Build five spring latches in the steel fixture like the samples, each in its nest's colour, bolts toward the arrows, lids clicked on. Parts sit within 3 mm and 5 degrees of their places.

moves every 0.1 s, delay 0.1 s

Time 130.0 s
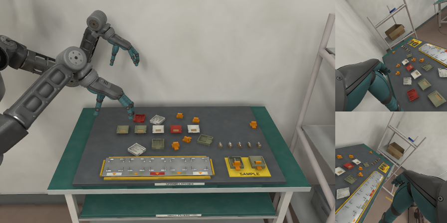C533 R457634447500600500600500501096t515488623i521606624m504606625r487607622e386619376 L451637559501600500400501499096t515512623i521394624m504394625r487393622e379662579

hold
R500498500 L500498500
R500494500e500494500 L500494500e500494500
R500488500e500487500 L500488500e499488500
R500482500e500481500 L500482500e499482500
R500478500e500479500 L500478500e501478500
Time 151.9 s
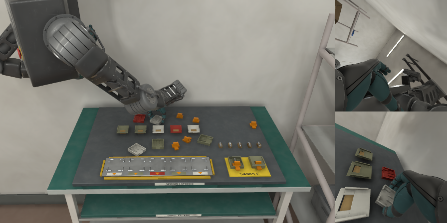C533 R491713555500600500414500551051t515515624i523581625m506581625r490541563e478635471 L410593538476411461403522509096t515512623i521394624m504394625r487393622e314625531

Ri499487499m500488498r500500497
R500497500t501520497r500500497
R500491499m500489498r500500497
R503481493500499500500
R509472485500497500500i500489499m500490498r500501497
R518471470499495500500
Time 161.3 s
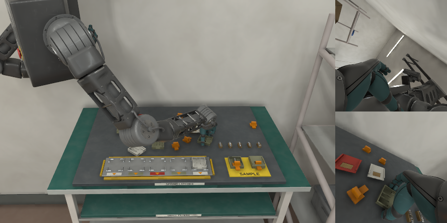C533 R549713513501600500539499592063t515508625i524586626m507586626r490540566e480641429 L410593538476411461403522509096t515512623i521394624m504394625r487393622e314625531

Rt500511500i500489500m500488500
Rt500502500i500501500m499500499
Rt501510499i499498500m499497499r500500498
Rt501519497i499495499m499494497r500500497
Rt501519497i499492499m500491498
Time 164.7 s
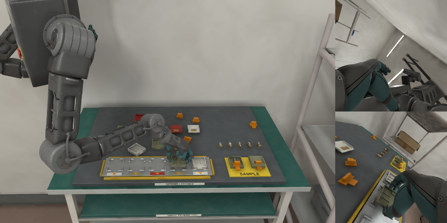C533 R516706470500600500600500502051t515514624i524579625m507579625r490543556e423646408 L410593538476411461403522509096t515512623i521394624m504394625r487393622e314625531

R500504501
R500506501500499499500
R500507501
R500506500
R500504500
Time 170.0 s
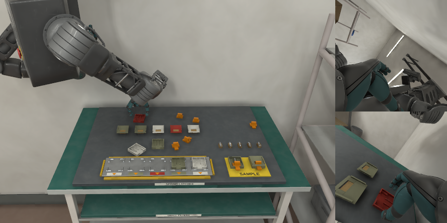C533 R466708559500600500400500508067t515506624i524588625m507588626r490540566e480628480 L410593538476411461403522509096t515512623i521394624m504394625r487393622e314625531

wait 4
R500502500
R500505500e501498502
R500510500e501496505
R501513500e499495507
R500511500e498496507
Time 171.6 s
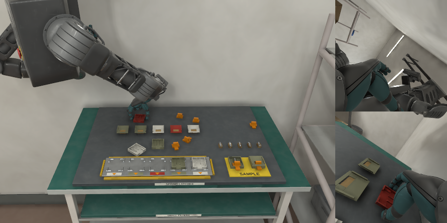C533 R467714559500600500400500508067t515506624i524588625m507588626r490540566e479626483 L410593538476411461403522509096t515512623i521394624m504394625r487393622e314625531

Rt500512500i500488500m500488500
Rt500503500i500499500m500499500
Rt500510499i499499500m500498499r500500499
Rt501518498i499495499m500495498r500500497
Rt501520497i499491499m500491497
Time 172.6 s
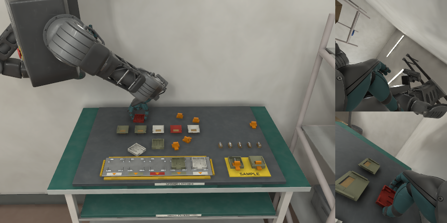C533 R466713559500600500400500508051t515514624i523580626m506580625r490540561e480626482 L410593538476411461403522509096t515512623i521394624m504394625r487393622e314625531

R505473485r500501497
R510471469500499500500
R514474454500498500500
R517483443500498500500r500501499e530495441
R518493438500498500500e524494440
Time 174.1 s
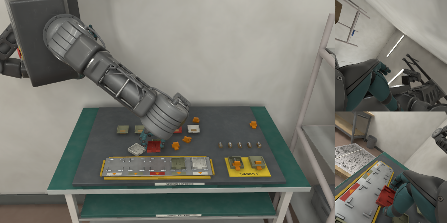C533 R491699477501600500400501499050t515514624i523580626m507580626r490543556e499610404 L410593538476411461403522509096t515512623i521394624m504394625r487393622e314625531

R506516479500499500500
R503516491
R501511498
R500506500
hold
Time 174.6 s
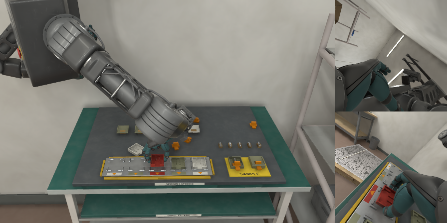C533 R493706469501600500400501499050t515514624i523580626m507580626r490543556e498611402 L410593538476411461403522509096t515512623i521394624m504394625r487393622e314625531

hold
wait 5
R501501501
R501502501499500501500
R500504500
R500506500
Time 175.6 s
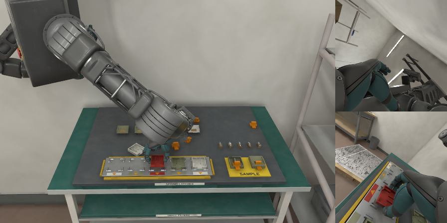C533 R493707470500600499400500498050t515514624i523580626m507580626r490543556e498612403 L410593538476411461403522509096t515512623i521394624m504394625r487393622e314625531

R500507500
R500506500
R500505500
hold
R500501500
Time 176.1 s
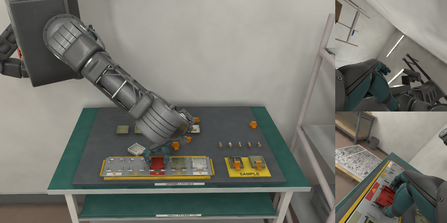C533 R493710470500600499400500499050t515514624i523580626m507580626r490543556e498614404 L410593538476411462403522509096t515512623i521394624m504394625r487393622e314625531

hold
Rt502521496i500490498m499489497
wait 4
Rt501511499i500495500m500495499
Rt499500500i500500501m500499500
Rt500498500i500502500m500502500
Rt500496500i500504500m500504500
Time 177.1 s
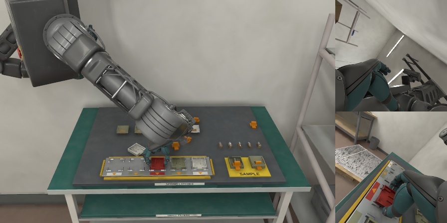C533 R493710470500600499400500498053t516513624i524581626m506581625r490543556e498614404 L410593538476411461403522509096t515512623i521394624m504394625r487393622e314625531

Rt500492500i500508500m500508500r500499502
Ri500507500r500499505
Rt500496500i500503500m500504500r500497507
Rr500498506
R500498500r500499505
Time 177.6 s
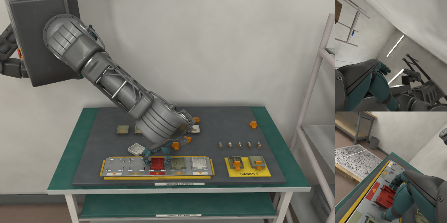C533 R493710470500600499400500498068t515505624i524588625m506588625r490540562e498614404 L410593538476411461403522509096t515512623i521394624m504394625r487393622e314625531

R500495500
R500487504
R500478511r500500501
R501475524
R500479540e511504525
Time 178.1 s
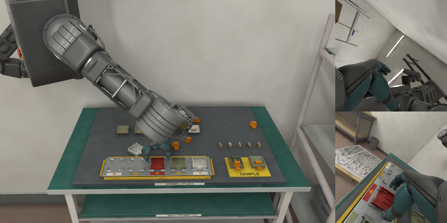C533 R493704473500600499400500499067t516506624i524588625m506588625r490540565e499612405 L410593538476411462403522509096t515512623i521394624m504394625r487393622e314625531

R499487555t499500500e512510539
R499496562e510515549
R499504556501500500500
R499511544
R500516527
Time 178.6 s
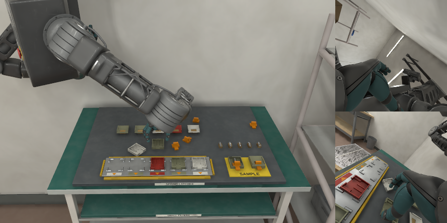C533 R493700500500600499400500498067t515505624i524588625m506588625r490540566e503619427 L410593538476411462403522509096t515512623i521394624m504394625r487393622e314625531

R500519513
R499516503
R499510500
R500504500
hold
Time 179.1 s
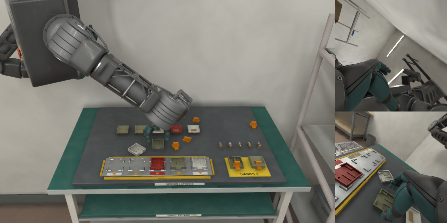C533 R492708506500600500400500498067t515505624i524588625m506588625r490540566e501622433 L410593538476411462403522509096t515512623i521394624m504394625r487393622e314625531

hold
hold
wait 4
R500502500
R500505500
R500510500
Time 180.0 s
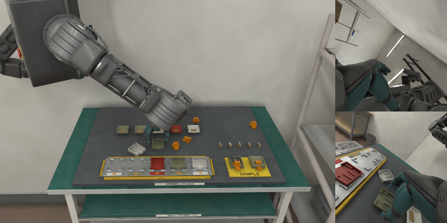C533 R493709506500600500400500498067t515505624i524588625m506588625r490540566e501622433 L410593538476411461403522509096t515512623i521394624m504394625r487393622e314625531

R500513500
R500511500
R500507500
hold
hold
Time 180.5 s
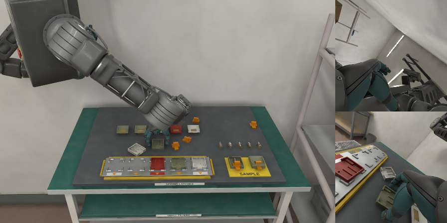C533 R493713506500600500400500498067t515505624i524588625m506588625r490540566e499624434 L410593538476411461403522509096t515512623i521394624m504394625r487393622e314625531

hold
Rt500512500i500488500m500488500
hold
Rt500511500i500488500m500488500
Rt501502500i499500500m500500499
Rt501511499i499498500m500498499r500501498
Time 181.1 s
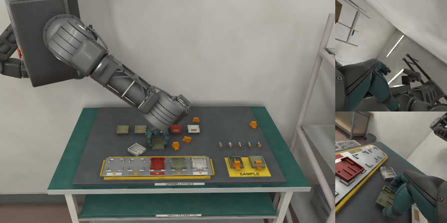C533 R493713506500600500400500498052t515511625i524579626m506579626r490540566e499624434 L410593538476411461403522509096t515512623i521394624m504394625r487393622e314625531

Rt502519497i499494499m500495498r500500497
Rt501520497i499492499m500492498
Rt501521497i499488498m500488498r500500497
R500498500i499487498r500500497
R500495500
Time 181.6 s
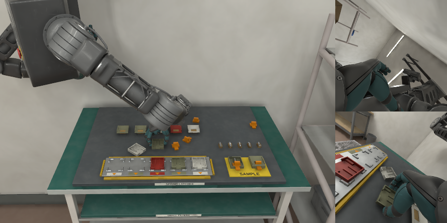C533 R493713506500600500400500498051t515514624i524580626m506580625r490540562e500624434 L410593538476411461403522509096t515512623i521394624m504394625r487393622e314625531

R498486496r500500497
R494475490
R487470477e506484467
R478472462i499489499r500501498e503481454
R470481450e496481447
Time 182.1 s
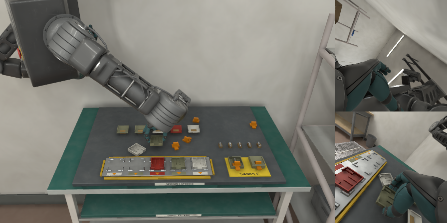C533 R489703499501600500400501498051t515513625i524579625m506579625r490540559e502618421 L410593538476411461403522509096t515512623i521394624m504394625r487393622e314625531

R466491443e490482446
R467500446t501522496r500501499
R472507454
R480513468
R489517482r500501499
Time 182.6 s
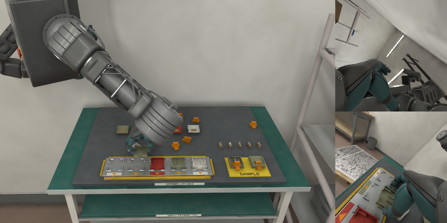C533 R473701472500600500400500498050t515514624i524579626m506579625r490542557e496611399 L410593538476411461403522509096t515512623i521394624m504394625r487393622e314625531

R496516493
R499511498
hold
R500502500
hold
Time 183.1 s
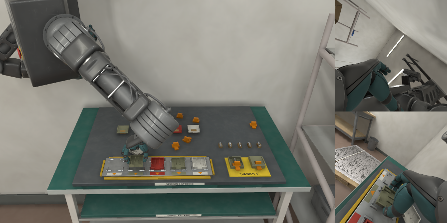C533 R471707469500600500400500498050t515514624i524579626m506579625r490543556e495612399 L410593538476411461403522509096t515512623i521394624m504394625r487393622e314625531

hold
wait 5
R500501500501500500500
R499504500
R499506500
R500507500
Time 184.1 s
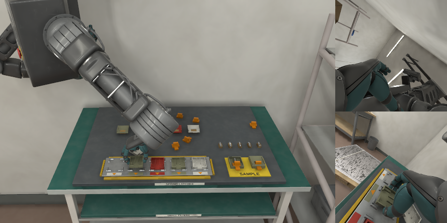C533 R471708469500600500400500498050t515514624i524579626m506579625r490543556e495613399 L410593538476411462403522509096t515512623i521394624m504394625r487393622e314625531

R500506500
R500505500
hold
R500501500
hold
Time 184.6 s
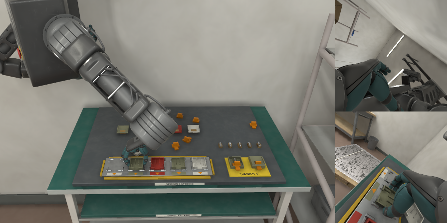C533 R471710469500600500400500498050t515514624i524579626m506579625r490543556e494614400 L410593538476411461403522509096t515512623i521394624m504394625r487393622e314625531

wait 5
Rt500511499i500494499m500495499
Rt501500500i500499500m500499500
Rt500498500i500502500m500502500
Rt500496500i500505500m500504500
Rt500495500i500507500m500507500r500499502
Rr500498506
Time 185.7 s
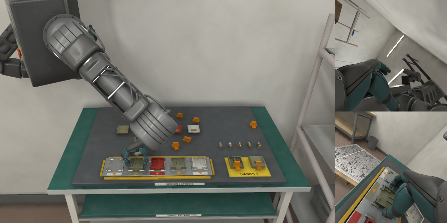C533 R471710469500600500400500498057t515510625i524582626m507582626r490543556e494614400 L410593538476411461403522509096t515512623i521394624m504394625r487393622e314625531

Rt500498500i500502500m500503500r500497507
Rr500498506
R500498500r500499505
R500495500r500500503
R500487503500498500500
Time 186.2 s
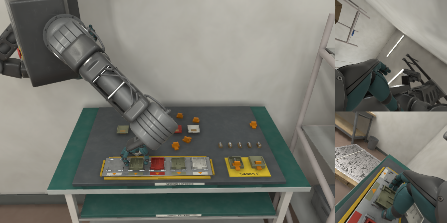C533 R471710469500600500400500498064t515507625i524586626m507586626r490540564e494614399 L410593538476411461403522509096t515512623i521394624m504394625r487393622e314625531

R500478507500493500500
R500475518500484500500r500500501
R498479530500473500500
R497487540500464500500e518517557
R497495544500460500500e515518570
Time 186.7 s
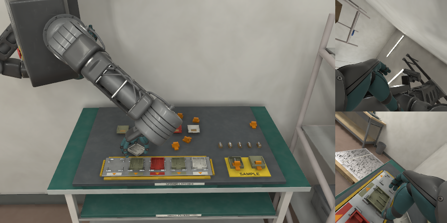C533 R470700478500600501405500469064t515507625i524586626m507586626r490540566e500617413 L410593538476411462403522509096t515512623i521394624m504394625r487393622e314625531

R498503541500462500500e508515568
R497510533499469500500
R498516521499479500500
R499519511500490500500
R500517503
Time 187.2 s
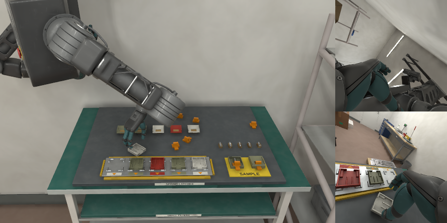C533 R469704495499600500435499424064t515507625i524586626m507586626r490540566e500623439 L410593538476411462403522509096t515512623i521394624m504394625r487393622e314625531

R500511500
R500505500
hold
hold
hold
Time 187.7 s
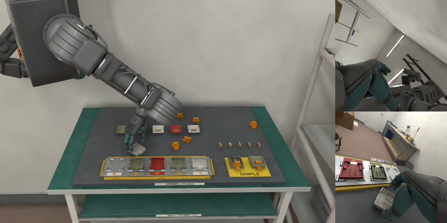C533 R469708496500600500436500424064t515507625i524586626m507586626r490540566e500624440 L410593538476411461403522509096t515512623i521394624m504394625r487393622e314625531

hold
R500500500500499500500
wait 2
R500502500
R499505499
R499510499500500499500
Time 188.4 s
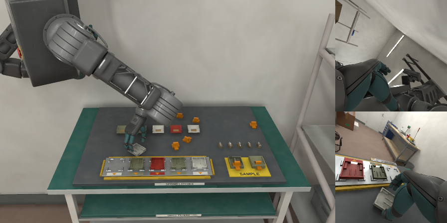C533 R469709496500600500436500423064t515507625i524586626m507586626r490540566e499624440 L410593538476411461403522509096t515512623i521394624m504394625r487393622e314625531

R499513500
R500511500
R500507500
hold
hold
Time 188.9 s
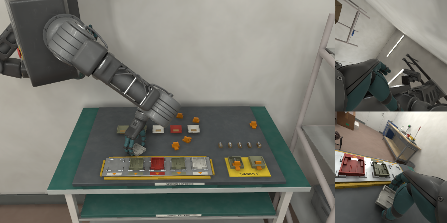C533 R469714495501600500436500423064t515507625i524586626m507586626r490540566e498626441 L410593538476411462403522509096t515512623i521394624m504394625r487393622e314625531

hold
Rt500511500i500489500m500488500
hold
Rt500511500i500490500m500493500
Rt500504500i499501500m500500499r500500499
Rt501513498i499498499m500497498r500500497
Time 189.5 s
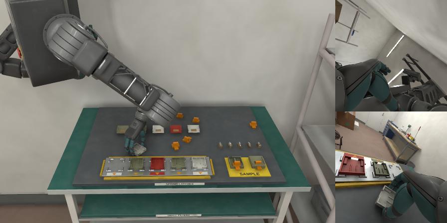C533 R469713495501600500436500423052t515512625i525579626m507579626r490540566e498626441 L410593538476411461403522509096t515512623i521394624m504394625r487393622e314625531

Rt502520497i499494499m499493498
Ri499492499m499491498r500500497
Rt501520497i499487499m499487498r500500497
R500498500
R500495500r500500497
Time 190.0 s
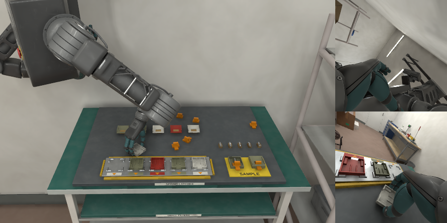C533 R469713495501600500436500423051t515514624i524580626m506580625r490540562e498626441 L410593538476411461403522509096t515512623i521394624m504394625r487393622e314625531

R498487497500502500500i499489498m500489497r500500497
R495476493500507500500
R488471483500516500500t501521496r500501497
R480472471500526500500
R472480461500535501500
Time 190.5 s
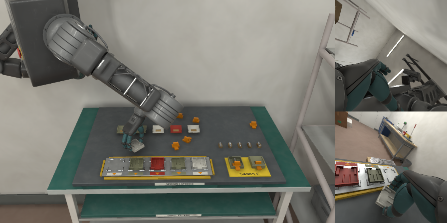C533 R465703491501600500424501434051t515513624i524579625m506579625r490541558e500622427 L410593538476411461403522509096t515512623i521394624m504394625r487393622e314625531

R469490457500540501500m500490498r500501499e489483430
R470500459500538501500
R475508467500531501500
R483513478500521500500r500502499
R491517488500511500500
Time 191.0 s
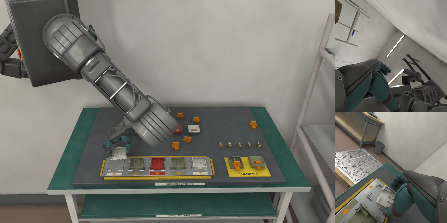C533 R451701471500600500400500492051t515513624i524579625m506579625r490542556e493615398 L410593538476411461403522509096t515512623i521394624m504394625r487393622e314625531

R497515495500504500500
R499510499
hold
R500501500
hold
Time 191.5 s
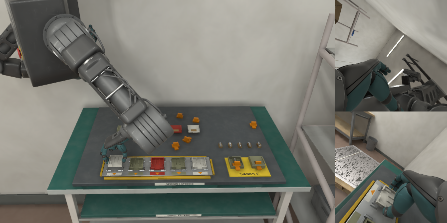C533 R449707469501600500400501498051t515513624i524579625m506579625r490544555e492616398 L410593538476411461403522509096t515512623i521394624m504394625r487393622e314625531

hold
hold
Rt500522497
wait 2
R500501500
R499502500501500500500
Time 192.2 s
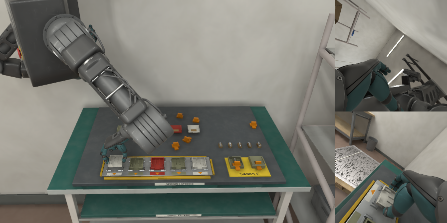C533 R450707469501600500400501498051t514513624i524579625m506579625r490544555e492616398 L410593538476411461403522509096t515512623i521394624m504394625r487393622e314625531

R498504500
R498506500
R499508500
R500507500
R500505500
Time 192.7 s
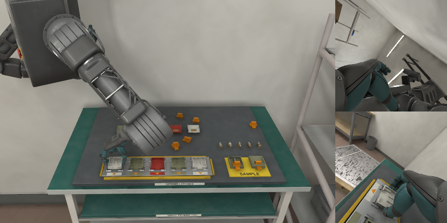C533 R449710469500600501400501498051t514513624i524579625m506579625r490544555e491617398 L410593538476411461403522509096t515512623i521394624m504394625r487393622e314625531

hold
R500501501
hold
hold
hold
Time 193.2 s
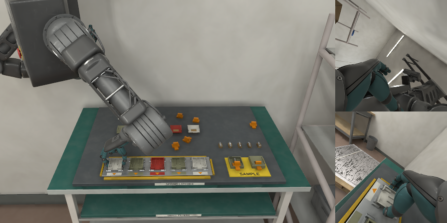C533 R449711469501600501400501498051t514513625i524579625m506579625r490544555e491618399 L410593538476411462403522509096t515512623i521394624m504394625r487393622e314625531

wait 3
Rt501511499i500495500m500495499
Rt499500500i500499500m500499500
Rt500498500i500502500m500502500
Rt500496500i500504500m500504500
Rt500493500i500508500m500509500r500499502
Ri500507500r500499505
Rt500496500m500504500r500499505
Rt501500500i500501500r500499505
